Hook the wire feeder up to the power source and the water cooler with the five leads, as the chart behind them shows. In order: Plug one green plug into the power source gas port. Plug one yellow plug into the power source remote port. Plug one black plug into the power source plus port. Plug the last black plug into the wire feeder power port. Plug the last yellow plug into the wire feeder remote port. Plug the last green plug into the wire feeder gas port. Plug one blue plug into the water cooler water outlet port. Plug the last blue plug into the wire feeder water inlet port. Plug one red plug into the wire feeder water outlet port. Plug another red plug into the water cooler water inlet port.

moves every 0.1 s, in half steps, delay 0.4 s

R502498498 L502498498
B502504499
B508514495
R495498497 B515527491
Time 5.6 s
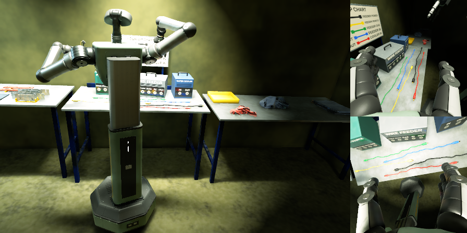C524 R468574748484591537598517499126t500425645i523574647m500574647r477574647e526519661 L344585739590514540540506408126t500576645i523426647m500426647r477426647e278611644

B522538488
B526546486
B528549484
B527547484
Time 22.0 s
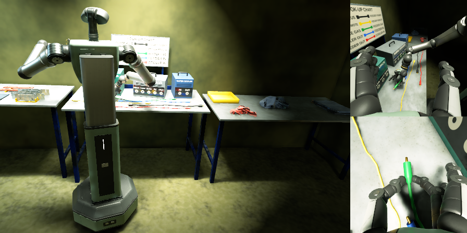C524 R352690783439577517530503595010t500486644i523580645m500513646r477578645e458631726 L312584747593514533532506405126t500576645i523426647m500426647r477426647e238611658

hold
hold
R502470498
R502442498
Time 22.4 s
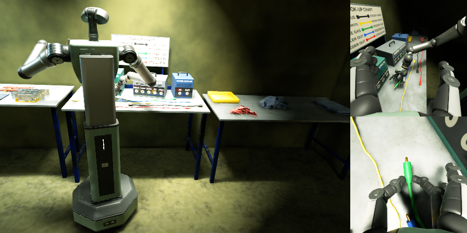C524 R352690783439577517530503595010t500486644i523580645m500513646r477578645e458631726 L311585747593514533532506405126t500576645i523426647m500426647r477426647e238611658

R500428500t500513495m500478490r500499500
R500436498t500512496m500480491
R500460498
R502484498t500512495
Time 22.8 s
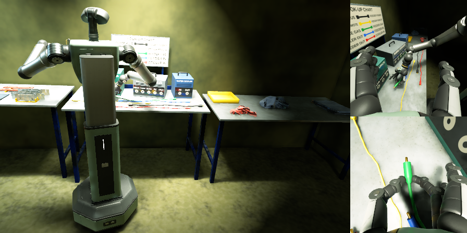C524 R352686783439577517530503595010t500486644i523580645m500513646r477578645e458631727 L312585747593514533532506405126t500576645i523426647m500426647r477426647e238611658

hold
hold
R500500498 B500501499
B500505490
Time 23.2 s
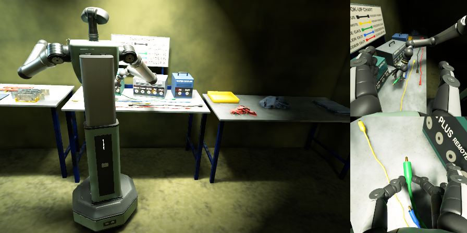C524 R352675783439577517530502595010t500485645i523580645m500513646r477577645e459627730 L311585747593514533532506405126t500576645i523426647m500426647r477426647e238611658

B501514473
B502523456
B502528444
B502530440
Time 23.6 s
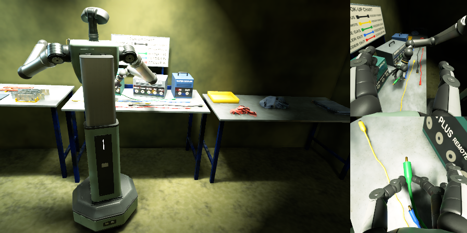C524 R353675783439577517530503595010t500486645i523580645m500513646r477577645e459627730 L312585747594514532532506405126t500576645i523426647m500426647r477426647e238611658

B502529444
B502523455
B501514471
R506498499500502500500
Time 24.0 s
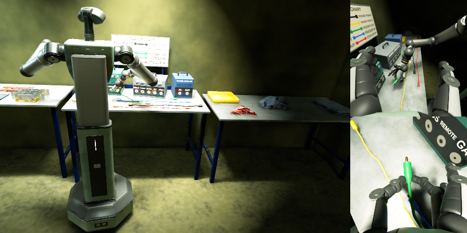C524 R365675781442577527545503589010t500486645i523580645m500513646r477577645e461628711 L318585752598514517516506401126t500576645i523426647m500426647r477426647e231611676

R506498499
hold
hold
hold
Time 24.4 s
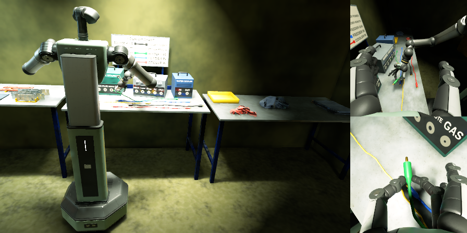C524 R371675779446577532554502584010t500486645i523580645m500513646r477577645e461628700 L322585755599514507507506400126t500576645i523426647m500426647r477426647e229611687

hold
hold
hold
hold
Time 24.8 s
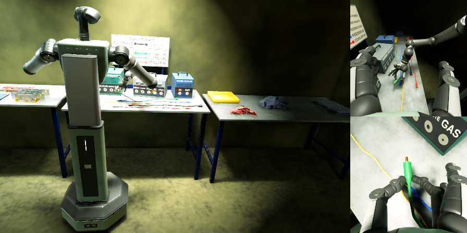C524 R372675779446577532554502584010t500486645i523580645m500513646r477577645e461628701 L323585755599514508507506400126t500576645i523426647m500426647r477426647e229611687

R496502503502514498500
R493504507502530498500
R489504508502536498500t500513494m500478489
R489504508503536495500t500512495m500480491
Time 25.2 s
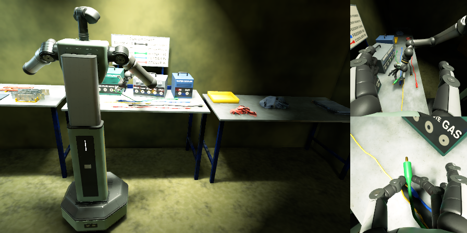C524 R371675779446577532554502584010t500486645i523580645m500513646r477577645e461628701 L323585755599514508507506400126t500576645i523426647m500426647r477426647e229611687

R489502508503536495500t500513494m500478489
R489500510502536498500t500512495m500480491e461532494
R488500512502534498500e449540488
R488500512503534495500t500513494m500478489e445542485
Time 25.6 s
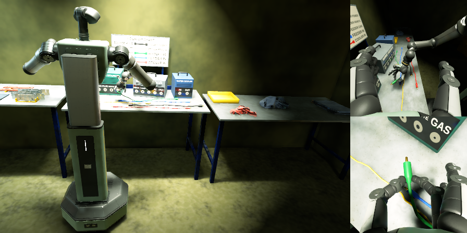C524 R369676782457578545573500569010t500486645i523580645m500513646r477577645e457632699 L323585755599514508507506400126t500576645i523426647m500426647r477426647e229611687

R489502510503536495500e447536485
R488504510503536495500t500516493m500474487e456526491
R488510512503536495500t500518491m500471484e468510505
R488516514503536495500t500521490m500467481e480496524
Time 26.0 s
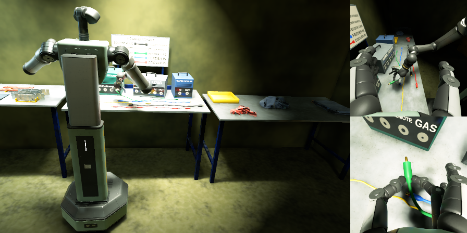C524 R367677785472578556588498547010t500486645i523580645m500513646r477577645e448640696 L323585755599514508507506400126t500576645i523426647m500426647r477426647e229611687

R489520520504536497500t500523488m500464478e483486541
R492524528504532497500t500525486m500462474e480482548
R496520537504522497500e472488541
R498512537502512498500t500523488m500465478e470496525
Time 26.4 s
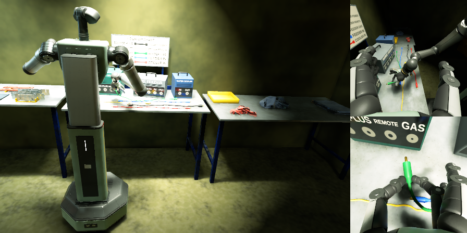C524 R365679788490578562597495522009t500486645i523580645m500512646r477577645e440643696 L323585755599514508507506400126t500576645i523426647m500426647r477426647e229611687

R500504522t500522489m500466479r500500501
R501498506500502500500t500523488m500465478
Rt500518492i500499500m500472484r500498501
Rt500512495i500498501m500480490r500497501
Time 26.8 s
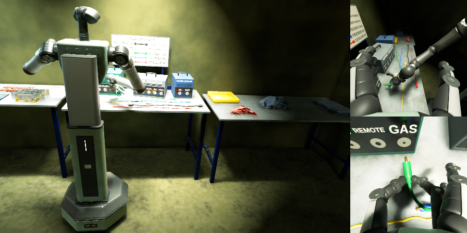C524 R363684796503577563600493505008t500486644i523580645m500512646r477577645e435641704 L322585755599514508507506400126t500576645i523426647m500426647r477426647e229611687

R500498500500502500500t500511496i500499500m500481491r500498500
R494498511496506501500i500499500r500501500
R489496522494510499500
R491496522494508499500
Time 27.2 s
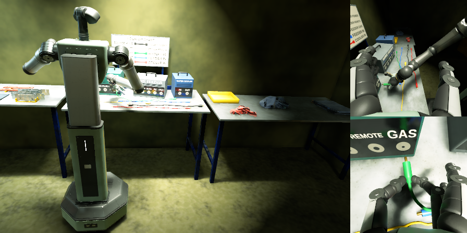C524 R363684797503577563600493504009t500486645i523579645m500512646r477576646e434641704 L323585755599514508507506400126t500576645i523426647m500426647r477426647e229611687

R497498517
hold
hold
hold
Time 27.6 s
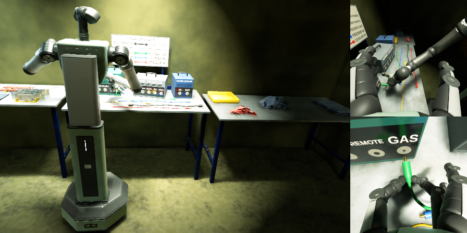C524 R362684801507580560600492499009t500486645i523578645m500512646r477577646e428641707 L322585755599514508507506400126t500576645i523426647m500426647r477426647e229611687

hold
hold
Rt500512495r500501499
R502498500t500512494m500486493
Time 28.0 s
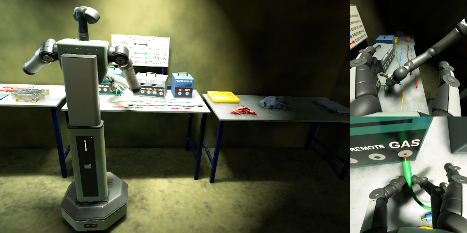C524 R362684802507580560600492499009t500486645i523578645m500512646r477577646e427641707 L323585755599514508507506400126t500576645i523426647m500426647r477426647e229611687

Rt500498501i500525484m500507504r500526483
Rt500501502m500503504
hold
Rt500503501m500498502
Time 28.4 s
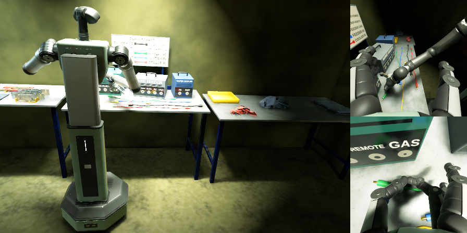C524 R362684802507580560600492499000t500491643i523578645m500503642r477577645e427641707 L322585755599514508507506400126t500576645i523426647m500426647r477426647e229611687

Rt500501500m500499500r500502498
Rt500511495i500499501m500483492r500498502
Rt500522488i500496504m500469480r500494505
R501496496t500526485i500494505m500464474
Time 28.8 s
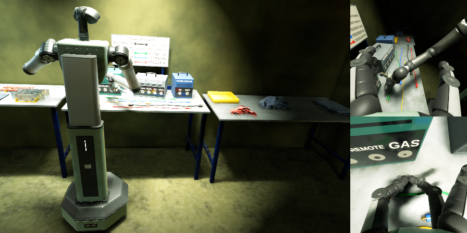C524 R362684802507580560600492499000t500491645i523602630m500507647r477602629e427641707 L322585755599514508507506400126t500576645i523426647m500426647r477426647e229611687

R498472478500492502500t500514491i500496503m500477484r500497502
R495448456500484502500t500488499i500501499m500507498r500502498
R494454438501476504500t500472501i500505496m500531501r500505496
R492476430501470504500t500467501i500505495m500536502r500505496
R492494426501470504500t500473501m500529502
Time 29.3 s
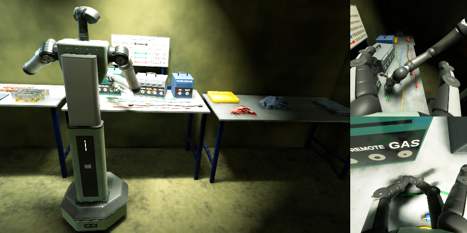C524 R362683802506580560600493499000t500494644i523598633m500505646r477597634e427642706 L322585755599514508507506400126t500576645i523426647m500426647r477426647e229611687

R490498427501470506500m500513500
R490500427501470506500t500493500i500504496e499526421
R489502425501468504500i500504496e491524420
R489500425501470504500e478522418
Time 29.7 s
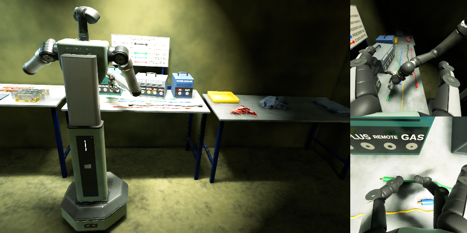C524 R360675790495579561599495515034t500474645i523602630m500526647r477601630e430646696 L322585755599514508507506400126t500576645i523426647m500426647r477426647e229611687

R490500427499470506500t500501500e468520418
R494500454499482504500t500501500m500499500e473512450
Re485504482
R502502498500498500500i500504496
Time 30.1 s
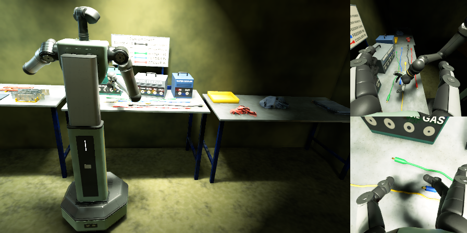C524 R357675772476578558591498540062t500459645i523599632m500539647r477602630e430653674 L322585755599514508507506400126t500576645i523426647m500426647r477426647e229611687

hold
hold
Ri500504496
B503493508
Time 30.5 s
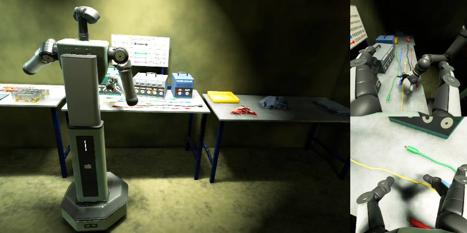C524 R356675765468578555587500550061t500460645i523599633m500539647r477602630e427655667 L322585755599514508507506400126t500576645i523426647m500426647r477426647e229611687

B508480522
Ri500504496 B514466538
B519456548
R509500505 B522450554
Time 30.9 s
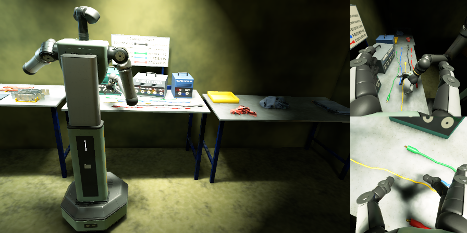C524 R356675765468578554586500551061t500460645i523598633m500538647r477602630e428655668 L322585755599514508507506400126t500576645i523426647m500426647r477426647e229611687

Ri500504496 B522450554
B519457548
B515467538
Ri500506494 B508482521
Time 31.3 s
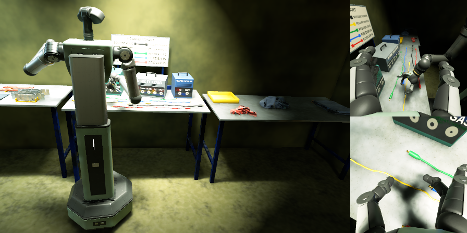C524 R355675773462578550579500561061t500460645i523598633m500538647r477602630e439655688 L323585759597514520519506402126t500576645i523426647m500426647r477426647e240611680

hold
hold
Ri500504496
hold
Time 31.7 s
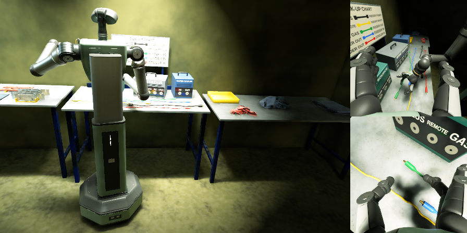C524 R353675782456578545571501570061t500460645i523598633m500538647r477602629e445655704 L324585765594515531531506405126t500576645i523426647m500426647r477426647e248611675

hold
hold
hold
R501498496i500504496
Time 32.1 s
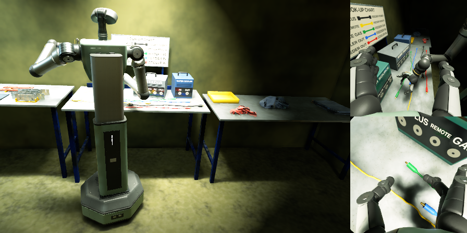C524 R352675782455578545571500571061t500460645i523599632m500538647r477602629e446655706 L322584763593514533532506405126t500576645i523426647m500426647r477426647e249611674

hold
hold
Rt500503500m500497500
Rt500507500m500493500
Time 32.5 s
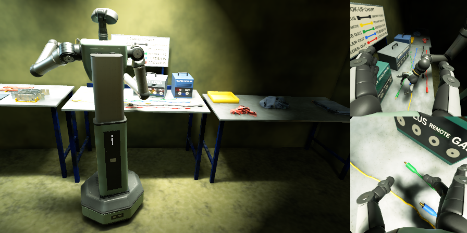C524 R352675782455578545571500571061t500460645i523598633m500538647r477602629e446655706 L323585764593514532532506405126t500576645i523426647m500426647r477426647e249611675

Rt500510500m500490500
Rt500508500m500493500
Rt500507499i500503497m500489498r500499501
Rt500501500i500504496m500499500r500501500
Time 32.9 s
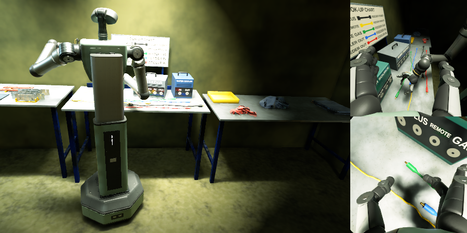C524 R352675782455578545571500571058t500461645i523598633m500537647r477602630e446655706 L322585764593514533532506405126t500576645i523426647m500426647r477426647e249611675

Rt500503500m500497500
Rt500507499i500504496m500491498r500499501
Rt500516495i500501499m500476492r500496503
Rt500501500i500505495m500501500r500501499
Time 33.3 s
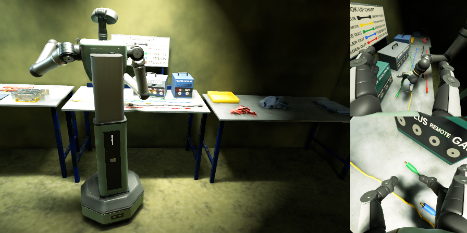C524 R352675782455578545571500571041t500469645i523598633m500528646r477602630e446655706 L322585764593514533532506405126t500576645i523426647m500426647r477426647e249611675

Rr500502498
Rm500513504
R498512502500498500500
R490538512498492500500
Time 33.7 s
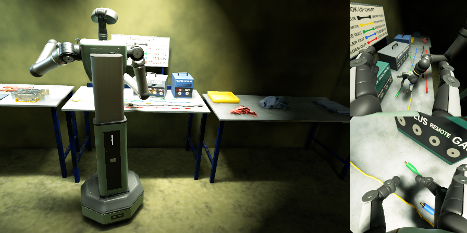C524 R352675782455578545571500571024t500476644i523597634m500517644r477601631e446655706 L322585764593514533532506405126t500576645i523426647m500426647r477426647e249611675

R483560521498486502500
R482566523498484502500
R487562518498488502500
R493554507500492502500e509494519
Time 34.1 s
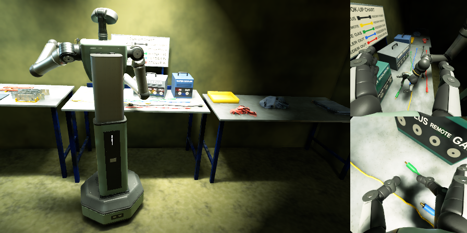C524 R351677783455578544569500572034t500473645i523598633m500525646r477603629e446654707 L322585764593514533532506405126t500576645i523426647m500426647r477426647e249611675

R500542500
R504528499
R502516500500494500500
R502504502500478500500
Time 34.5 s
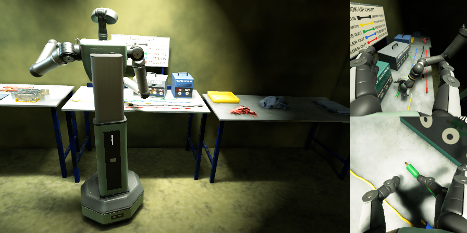C524 R347692787450578538562502578034t500473645i523598633m500525646r477603629e447653712 L322585764593514533532506405126t500576645i523426647m500426647r477426647e249611675

R502502502498466500500
R504502501498464500500
R506500501500462500500e499486553
R507500503500460500500m500501501
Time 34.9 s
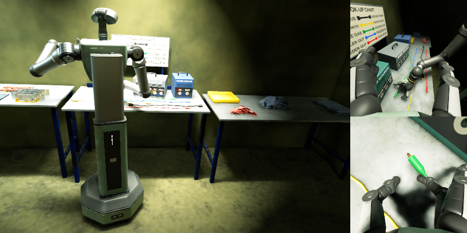C524 R347697787448577536558502582034t500473645i523598633m500525646r477603629e448653713 L323585764593514533532506405126t500576645i523426647m500426647r477426647e249611675

R505500503498462500500i500502498
R502500502498462500500m500502501
R502502500498466500500
R502504500500474500500i500503498
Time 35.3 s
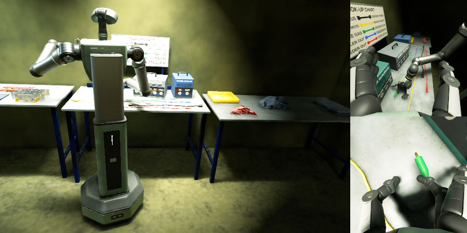C524 R347697787440577520533501594034t500473645i523598633m500525646r477603629e448650723 L322585764593514533532506405126t500576645i523426647m500426647r477426647e249611675

R502506500500484498500
Ri500504497m500503501
Ri500505496
hold
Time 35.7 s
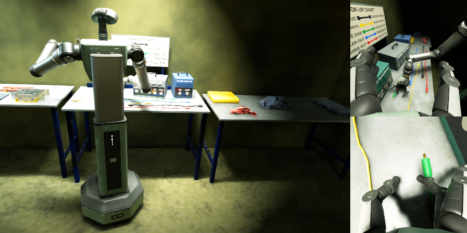C524 R348697788437577505510502599034t500473645i523596635m500525646r477603629e446647731 L323585764593514533532506405126t500576645i523426647m500426647r477426647e249611675

Rm500504501
R506496497
R516474497m500504502
R524450500e525486516
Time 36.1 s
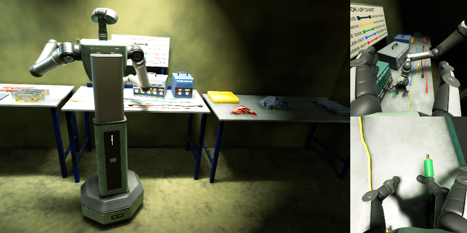C524 R348697788437578501503501600034t500473645i523600631m500524646r477603629e446646734 L323585764593514533532506405126t500576645i523426647m500426647r477426647e249611675

R528440499m500499500e539474530
R528442497m500497499e549464536
R526442500500500502500e551456540
R522452498e540462534
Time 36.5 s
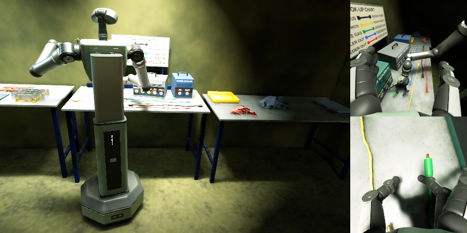C524 R350693788437578501503502600038t500473645i523603629m500528648r477603629e449645735 L322585764593514533532506405126t500576645i523426647m500426647r477426647e249611675

R512474498e517480519
hold
hold
hold
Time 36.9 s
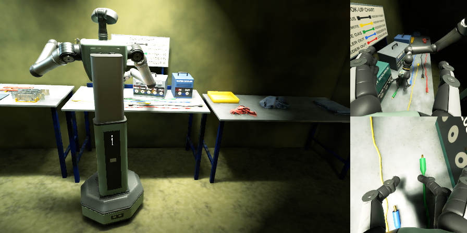C524 R356681788437578501504501600036t500473645i523603629m500526647r477603629e459637742 L323585764593514533532506405126t500576645i523426647m500426647r477426647e249611675

R512484474e527486502
R523470445e548480494
R527466433e548486484
R524470437
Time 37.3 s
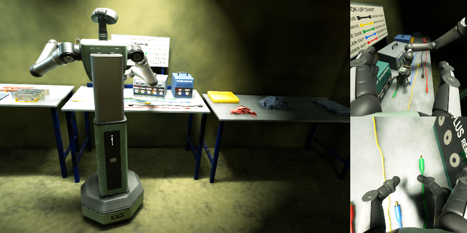C524 R356680787437578501503502600035t500473645i523603629m500526647r477603629e460636743 L323585764593514533532506405126t500576645i523426647m500426647r477426647e249611675

R516480463
hold
hold
hold
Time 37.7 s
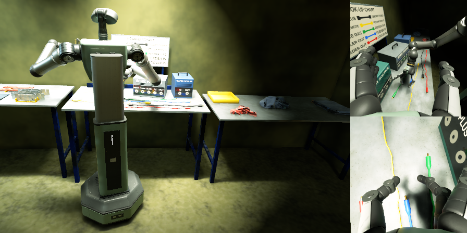C524 R360675778437578501504501600035t500473645i523603629m500526647r477603629e468633741 L323585764593514532532506405126t500576645i523426647m500426647r477426647e249611675

B500501499
B497508492
B493521478
B489536463
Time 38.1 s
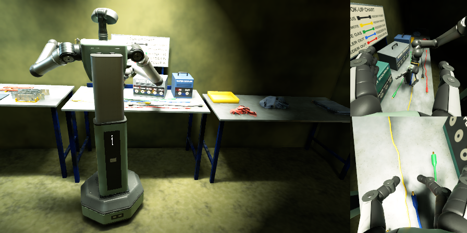C524 R362673774437578501504502600035t500473645i523603629m500526647r477603629e471633739 L323585764593514533532506405126t500576645i523426647m500426647r477426647e249611675

B486546454
B484553448
B484553447
B486547452
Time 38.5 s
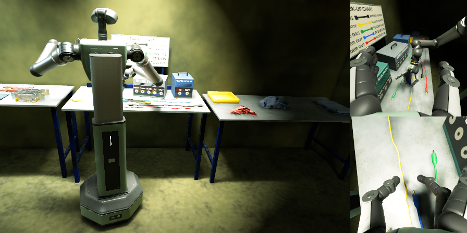C524 R364673772437577502506502600035t500473645i523603629m500526647r477603629e471633734 L324585764594515530529506404126t500576645i523426647m500426647r477426647e246611676

B489536462
B493523475
B497509489
hold
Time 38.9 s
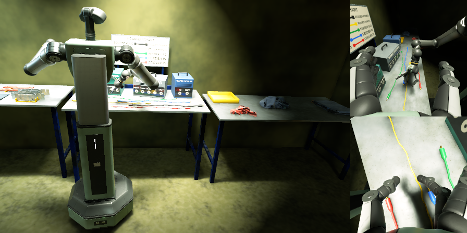C524 R361672759438578512521501598035t500473645i523603629m500526647r477603629e463633706 L321584756598514515514506401126t500576645i523426647m500426647r477426647e233611682

hold
hold
hold
hold
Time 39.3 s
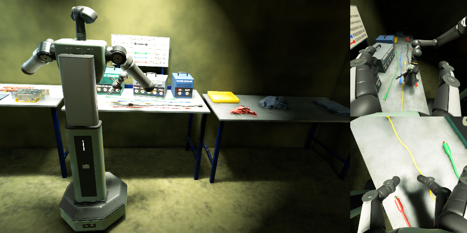C524 R361673754439578517529502596035t500473645i523603629m500526647r477603629e458633692 L320585755599514507506506400126t500576645i523426647m500426647r477426647e227611688

hold
hold
hold
R493500517500514500500t500498500m500502500
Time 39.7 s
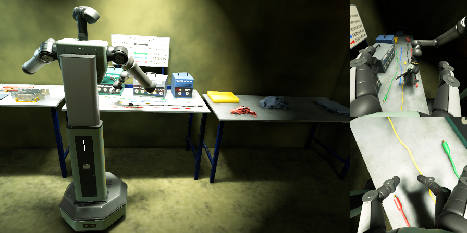C524 R362673754439578517529502596035t500473645i523603629m500526647r477603629e458633692 L321585755599514507506506400126t500576645i523426647m500426647r477426647e227611687

R484502537500528500500t500494500m500506500
R479504544502534500500t500491500m500509500
R479504546502534498500
R481502544502534498500
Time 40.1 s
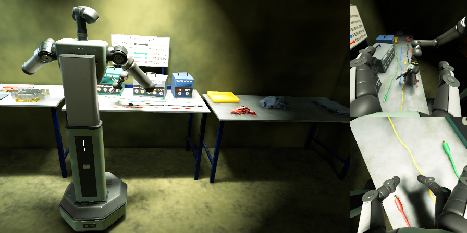C524 R361673754440578518530502595035t500473645i523603629m500526647r477603629e457633693 L321585755599514507506506400126t500576645i523426647m500426647r477426647e227611687

R481502546502536500500
R481504544502534500500
R479504544502534500500
R479504544502534500500
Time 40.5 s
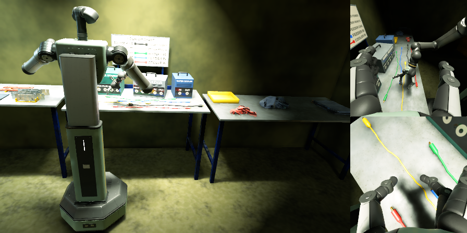C524 R357674765446578532553501585051t500465645i523603629m500534647r477603629e450637695 L321585755599514507506506400126t500576645i523426647m500426647r477426647e227611687

R479506544502534500500e444522503
R481518544502534498500e445524497
R483530541502532498500e460514501
R490522524502520500500
